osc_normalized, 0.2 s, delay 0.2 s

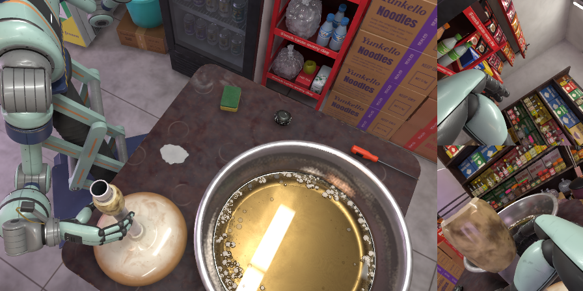R 189 -496 301, 73 57 -38, 62 -79 0, 60, tips 15 9 125, 21 87 126, 4 81 125, -12 82 122. L 534 105 461, 38 -93 6, -92 -38 -4, 96, tips 15 12 123, 21 -106 124, 4 -106 125, -13 -107 122. Camera 365 -818 1151, 11 44 -89, 97 -25 -1

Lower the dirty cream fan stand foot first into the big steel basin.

[0.003, -0.001, 0.000, 0.000, 0.000, 0.000, 0.01, 0.000, 0.015, 0.000, 0.000, -0.006, 0.000, 0.000, -0.020, 0.000, 0.000, -0.020, 0.000, 0.000, 0.000, 0.000, 0.000, 0.000, 0.000, -1.00, 0.000, 0.000, 0.000, 0.000, 0.000, 0.000, 0.000, 0.000, 0.000, 0.000, 0.000, 0.000]
